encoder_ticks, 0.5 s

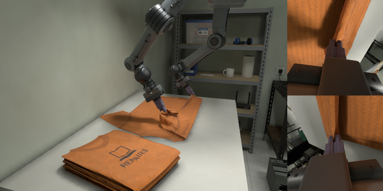R joints -5 0 16 62 -55 -101 -49, 175 -270 51, -64 1 -77, 77 0 -64, 4. L joints 42 25 -92 58 -75 -8 32, 258 224 80, -54 0 -84, -84 0 54, 4. Torso joints 712. Base. Camera -10 1310 459, 31 -91 -26, -94 -33 1
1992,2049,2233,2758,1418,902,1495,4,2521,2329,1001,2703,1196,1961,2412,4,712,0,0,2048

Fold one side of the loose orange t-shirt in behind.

2046,2072,2202,2651,1454,921,1481,0,2520,2203,957,2448,1202,2043,2300,6,712,0,0,2048
